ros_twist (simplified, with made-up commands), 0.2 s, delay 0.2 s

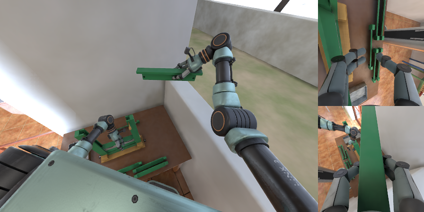R 619 87 648, -15 73 -66, 98 21 1, 14, tips 0 -15 145, 12 16 146, -12 17 146. L 306 364 193, -31 -40 -86, -69 -52 50, 24, tips 0 21 145, 12 -20 147, -12 -20 146. Base. Head 17 50. Camera 128 24 980, 61 19 -77, 29 -96 0

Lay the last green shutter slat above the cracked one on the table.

right_twist: {linear: {x: 0.002, y: 0.000, z: -0.001}, angular: {x: 0.00, y: 0.00, z: 0.00}}
right_gripper: {position: 0.000}
right_thumb: {thumb_x: 0.000, thumb_y: 0.000, thumb_z: 0.000}
right_index: {index_x: 0.000, index_y: 0.000, index_z: 0.000}
right_middle: {middle_x: 0.000, middle_y: 0.000, middle_z: 0.000}
left_twist: {linear: {x: 0.129, y: 0.100, z: -0.063}, angular: {x: 0.02, y: -0.26, z: 0.21}}
left_gripper: {position: 0.024}
left_thumb: {thumb_x: 0.000, thumb_y: 0.000, thumb_z: 0.000}
left_index: {index_x: 0.000, index_y: 0.000, index_z: 0.000}
left_middle: {middle_x: 0.000, middle_y: 0.000, middle_z: 0.000}
cmd_vel: {linear: {x: 0.000, y: 0.000}, angular: {z: 0.00}}
head: {pan: 0.00, tilt: 0.00}
